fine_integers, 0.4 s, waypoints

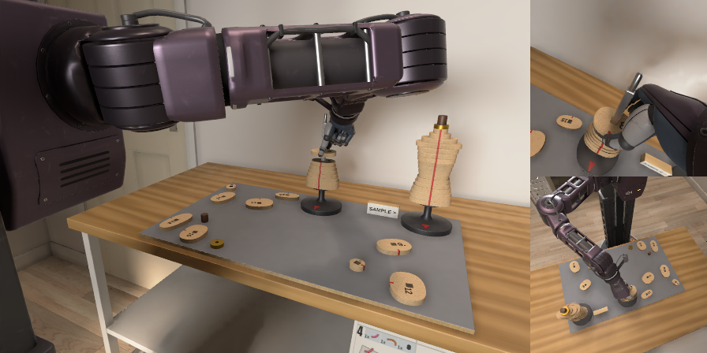R 594 -245 168, 2 37 -93, 100 -7 0, 27, tips 13 13 105, 13 67 105, 5 38 52, -9 36 47, -18 35 43. Base. Camera -207 -421 360, 87 37 -31, 39 -92 -1
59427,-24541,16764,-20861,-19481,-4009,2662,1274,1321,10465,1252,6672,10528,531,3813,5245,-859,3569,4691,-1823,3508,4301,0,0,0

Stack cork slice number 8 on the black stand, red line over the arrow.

59483,-24556,15248,-20853,-19470,-4007,3424,1262,724,10485,1231,7272,10543,534,3738,5325,-869,3590,4663,-1768,3428,4376,13,5,2
